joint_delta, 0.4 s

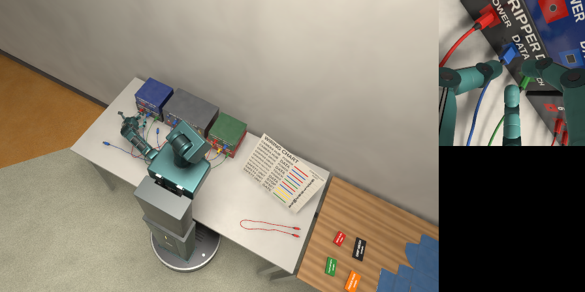R joints -77 34 65 -26 -57 123, 376 536 879, 87 1 -49, 25 -86 43, 25, tips 0 -21 152, 18 10 153, -18 10 153. Torso joints 643. Base. Camera -345 -269 2449, 44 16 -88, 47 -88 8

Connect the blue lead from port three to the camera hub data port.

R498499512505488498501t500500500i500500500m500500500 B500500500
